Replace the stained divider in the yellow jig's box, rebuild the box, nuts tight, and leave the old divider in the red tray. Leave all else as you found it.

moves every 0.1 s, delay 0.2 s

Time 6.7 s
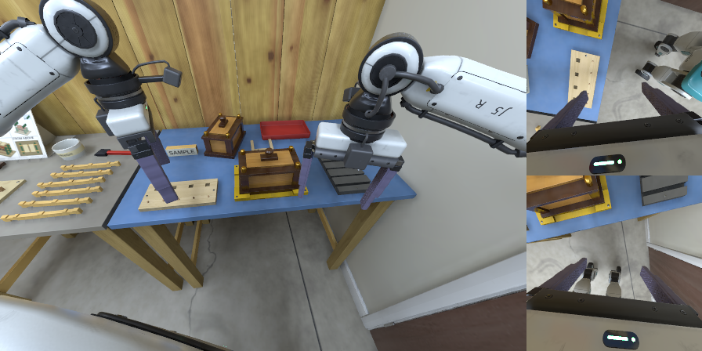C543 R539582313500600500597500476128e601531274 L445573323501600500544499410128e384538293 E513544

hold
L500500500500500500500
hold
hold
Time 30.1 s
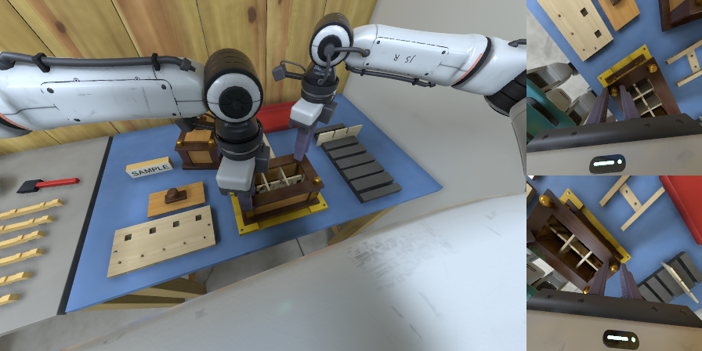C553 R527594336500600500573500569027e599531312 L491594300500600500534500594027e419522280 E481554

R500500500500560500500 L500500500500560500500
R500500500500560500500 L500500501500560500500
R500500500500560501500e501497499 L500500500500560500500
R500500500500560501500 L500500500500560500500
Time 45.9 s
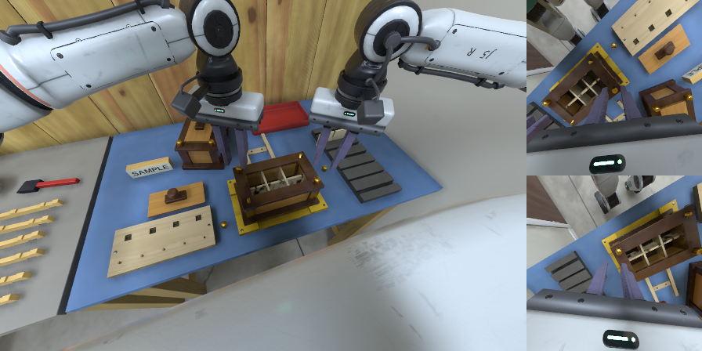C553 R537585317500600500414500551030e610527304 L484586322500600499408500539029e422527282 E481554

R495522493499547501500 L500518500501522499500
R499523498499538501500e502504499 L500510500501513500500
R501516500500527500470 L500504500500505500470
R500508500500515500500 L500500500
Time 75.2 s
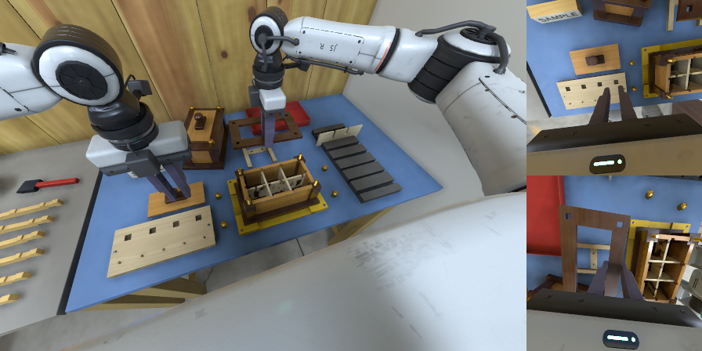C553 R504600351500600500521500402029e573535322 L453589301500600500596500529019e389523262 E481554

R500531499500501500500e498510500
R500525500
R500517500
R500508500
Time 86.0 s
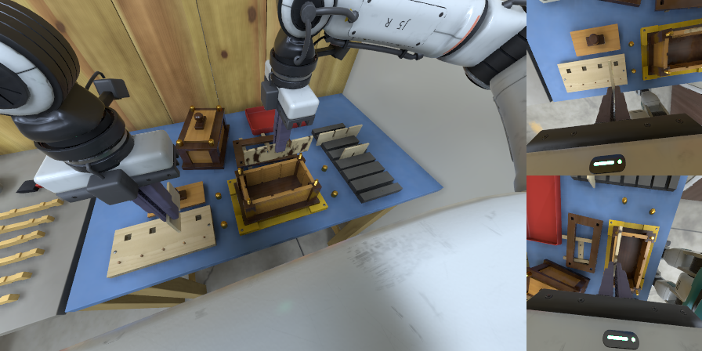C553 R511579339495598518528519406005e588524317 L455581285501600500596499529005e385521257 E481554

R505512567517501505500
R505515566517501505500
R505518565517501505500
R505520565516501505500
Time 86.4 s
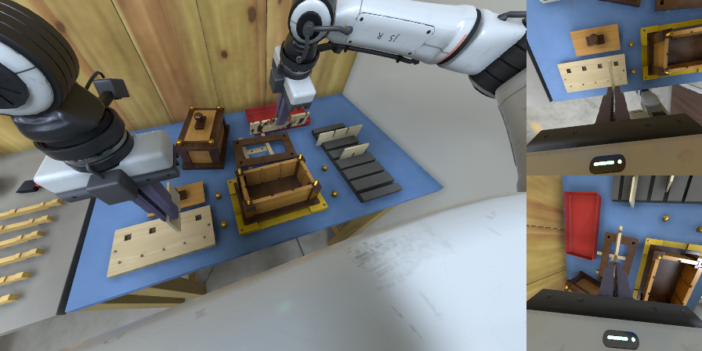C553 R513583368490591541524542413005e591528316 L455581285501600500596499529005e386521257 E481554

R505522563516500505500
R504526561517500505500
R504531557517501505500
R503535550516501505500
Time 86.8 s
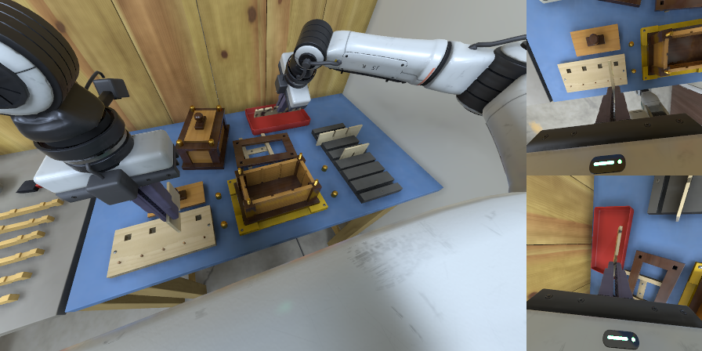C553 R516591392485580558521560423005e591536317 L455581285500600500596499529005e386521257 E481554

R501536533512500504500e491522502
R500535515508500502500
R499527504
R499520500
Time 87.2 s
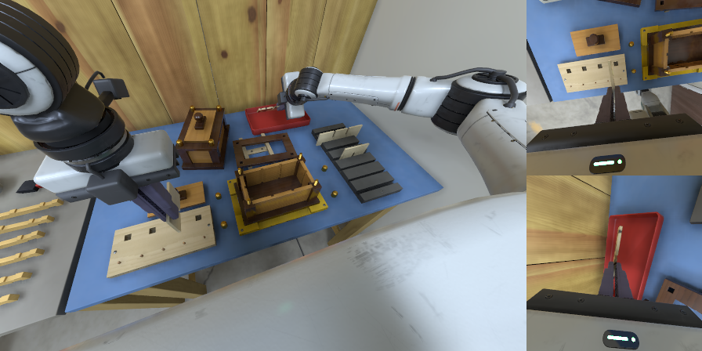C553 R517607410482565574516576437005e588546317 L455581285500600500596499529005e386521257 E481554

R499510500
hold
hold
hold
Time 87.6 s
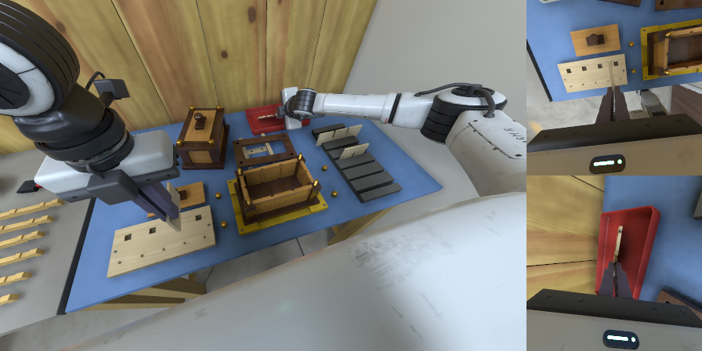C553 R517613411482565574516576437005e587549317 L455581285500600500596499529005e386521257 E481554

R500500500501500500515
hold
R500500499
hold
R500500500
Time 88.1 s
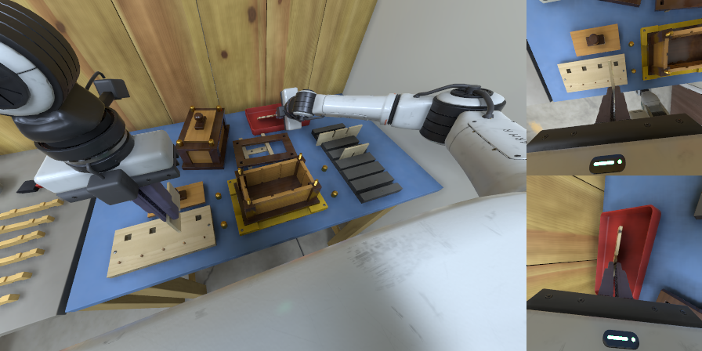C553 R517613411482564575516577438005e587549317 L455581285501600500596499529005e386521257 E481554

hold
R501497497
R502492491
R504487486
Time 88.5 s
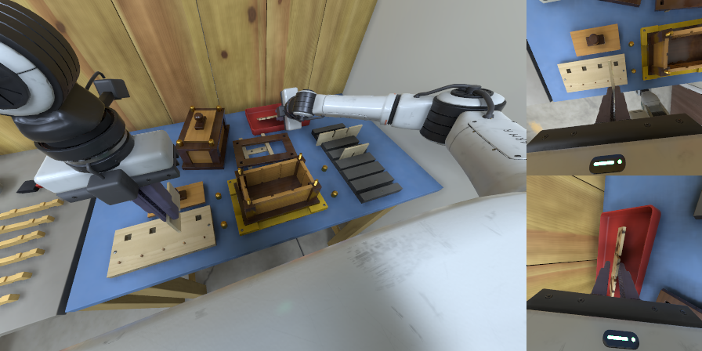C553 R517612410482564575516577438020e588549317 L455581285501600500596499529005e386521257 E481554

R505485483
R507486483498499500500
R510489486495499499500
R521492487490500497500
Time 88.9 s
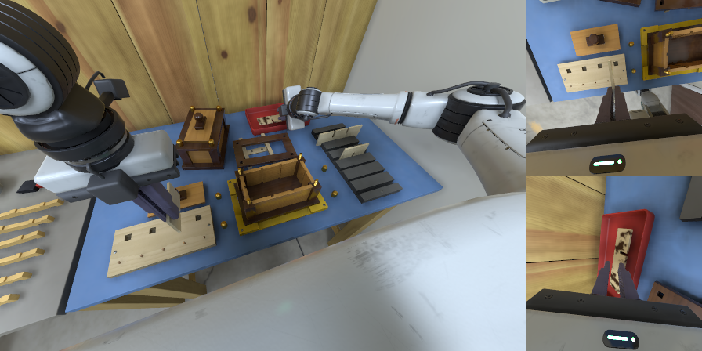C553 R519606403481565574516576437020e594546314 L455581285501600500596499529005e386521257 E481554

R536494484484500495500
R548495480479499494500
R554495477476499493500
R556496476474499492500
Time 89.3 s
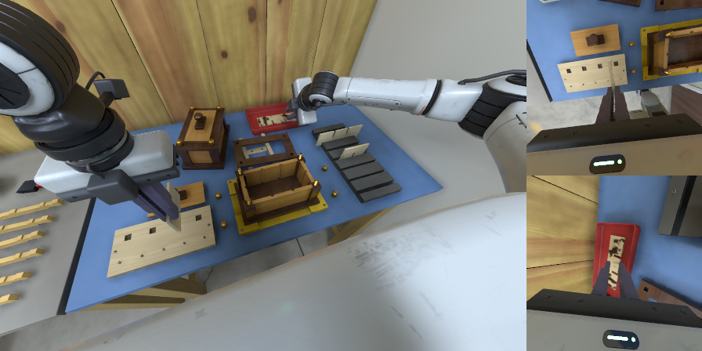C553 R531603397485577562520563425020e602539311 L455581285501600500596499529005e386521257 E481554

R556496475474498492500
R556497474474498493500
R554497475475499493500
R545499479479499494500
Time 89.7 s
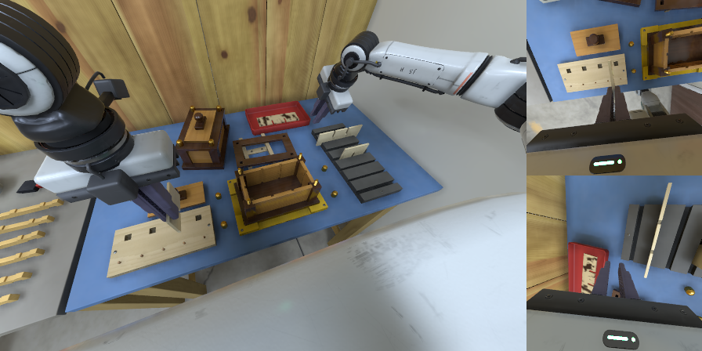C553 R555601387493595529527530408020e606534308 L455581285501600500596499529005e386521257 E481554

R531500485485499496500
R519502491491500497500
hold
R502501499499500499500
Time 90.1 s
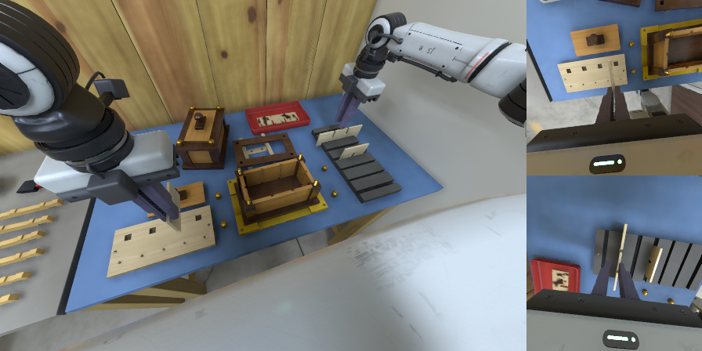C553 R571601378499600502530502405020e604533309 L455581285500600500596499529005e386521257 E481554

hold
hold
R500508500
R500516500
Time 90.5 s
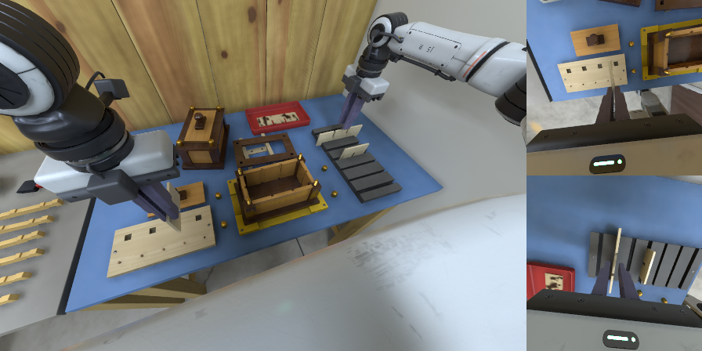C553 R572601378500600500530500404020e604533309 L455581285501600500596499529005e386521257 E481554

R500519500e500503501
R500517500
R500510500
hold
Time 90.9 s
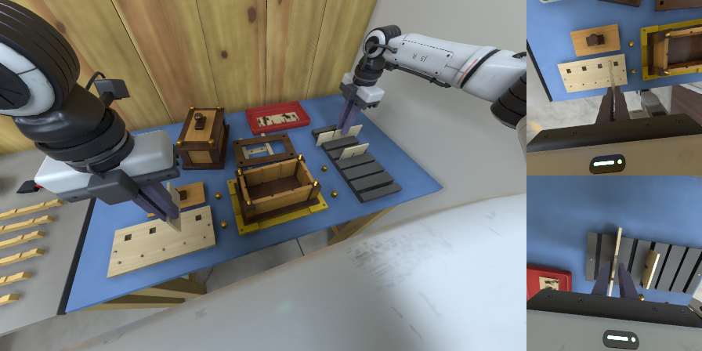C553 R572609378500600500530500404020e603535310 L455581285500600500596499529005e386521257 E481554

hold
R499499500500500500480
hold
hold
hold
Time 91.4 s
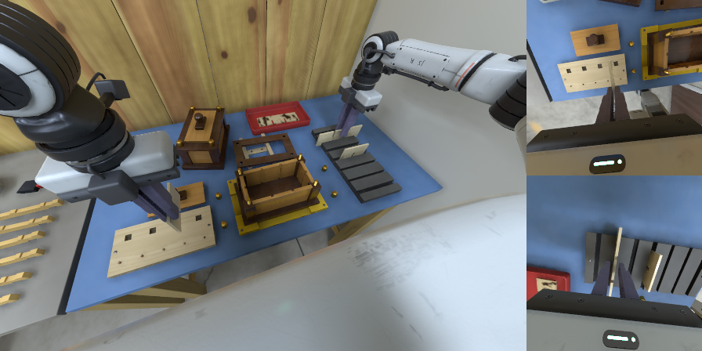C553 R572609378500600500530500404020e603535310 L455581285500600500596499529005e386521257 E481554

hold
hold
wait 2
R500490500
R500480500
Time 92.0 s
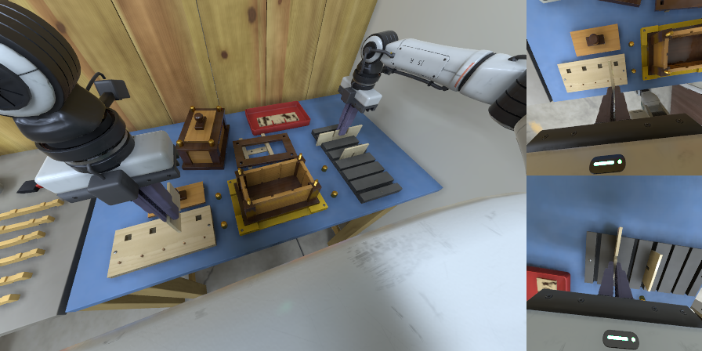C553 R572609378500600500530500404005e603535310 L455581285501600500596499529005e386521257 E481554

R500472500
R500468500
R499465498
R495465495
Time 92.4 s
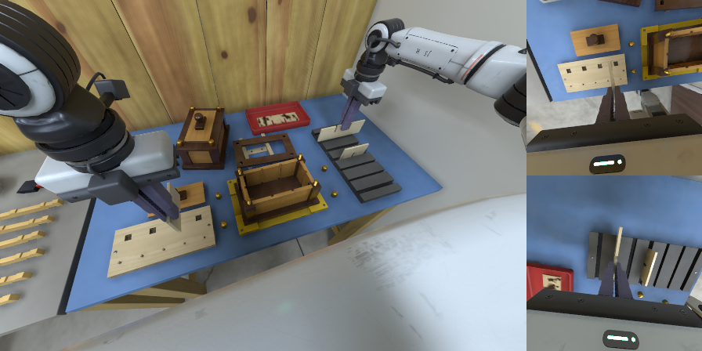C553 R572600378500600500530500404005e604532309 L455581285500600500596499529005e386521257 E481554

R484466484
R472469473
R464474465
R461480462
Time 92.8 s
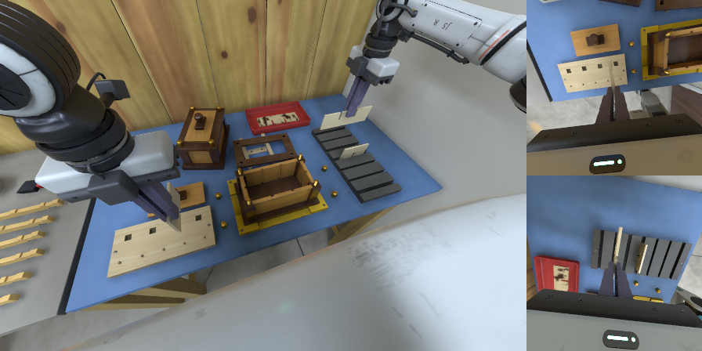C553 R567585373500600500530500404005e605527308 L455581285500600500596500529005e385521257 E481554

R459485460e499490499
R457488459
R456491459
R457494459
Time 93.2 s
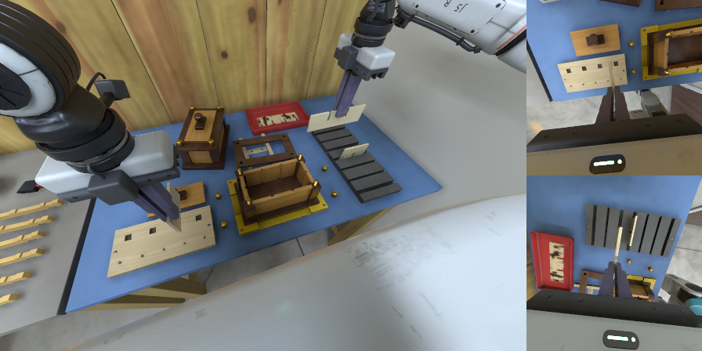C553 R550577357501600501530501404005e605523307 L455581285500600500596500529005e386521257 E481554

R457498458
R456500458
R456503458
R458507459e476493512
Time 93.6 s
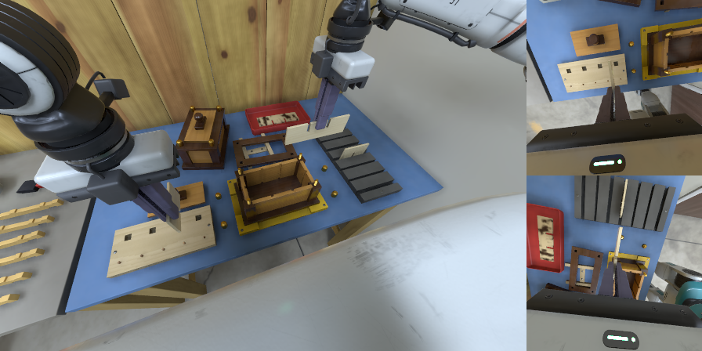C553 R532574339501600501530501404005e598521312 L455581285500600500596500529005e386521257 E481554

R461514462
R466520467
R477522479
R489519491
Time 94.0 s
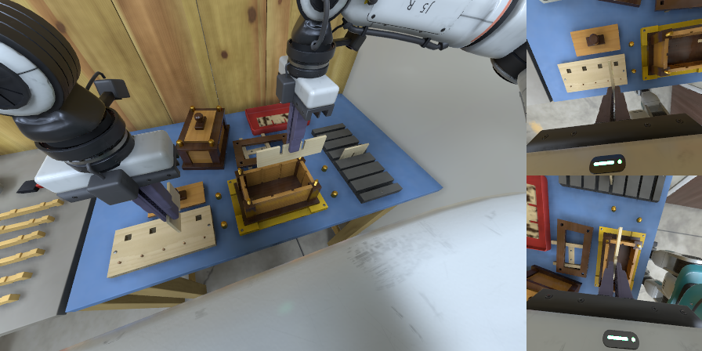C553 R512580320501600500530500404005e587520317 L455581285500600500596500529005e386521257 E481554

R497511497
R500504499
hold
hold
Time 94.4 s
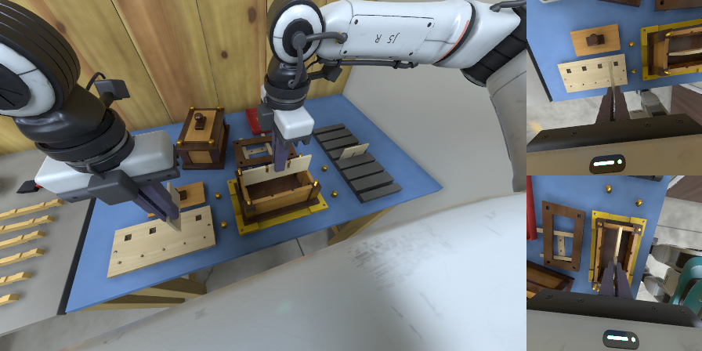C553 R509586318500600500529500404005e584522318 L455581285500600500596499529005e386521257 E481554

R500505501
R501510502
R501513501
R500514501
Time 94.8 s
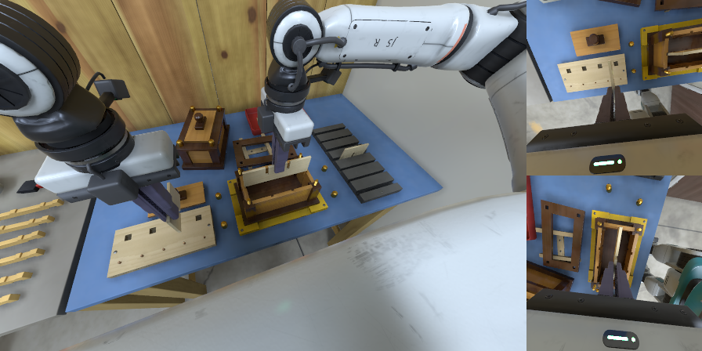C553 R510588318500600500530500404005e585523318 L455581285501600500596499529005e386521257 E481554

R500516500
R500518500
R500522500
R500524500
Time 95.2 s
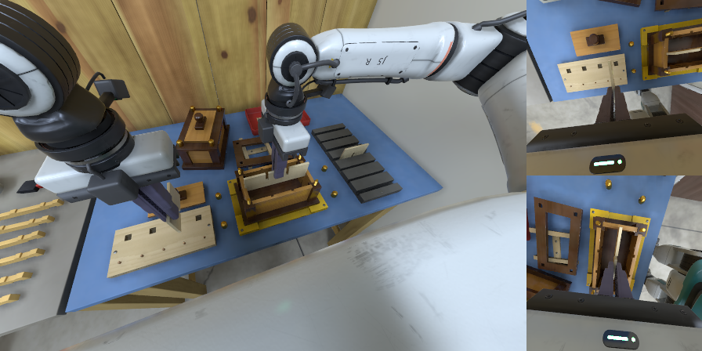C553 R510595318500600500530500404005e585527319 L455581285501600500596499529005e386521257 E481554

R500523500
R500519500
R500511500
hold
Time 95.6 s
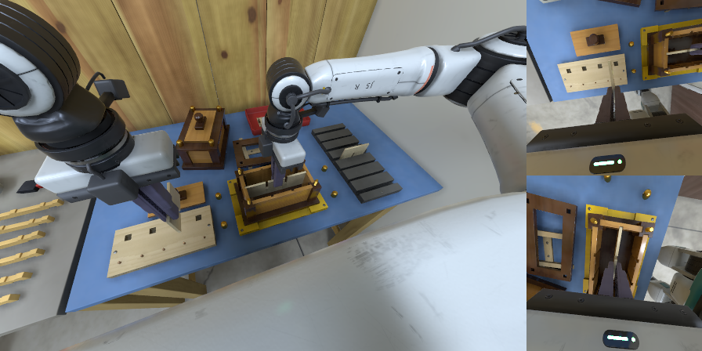C553 R510604318500600500530500404005e584532319 L455581285501600500596499529005e386521257 E481554

R500500500
hold
R500500500500500500515
hold
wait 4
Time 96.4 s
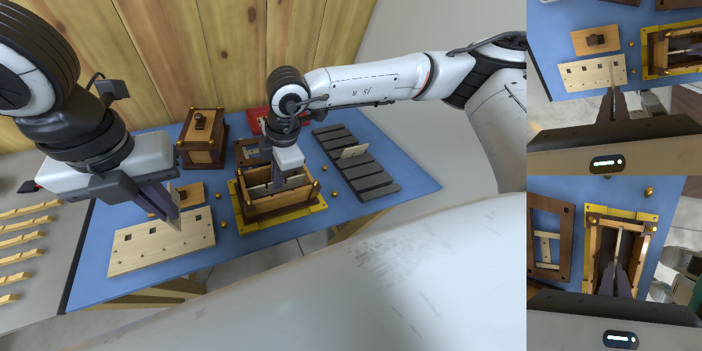C553 R510605318500600500530500404019e585532319 L455581285501600500596499529005e386521257 E481554

R500498500
R500490500
R501479501e501488499 L501499501
R506471504e508482496 L509498505
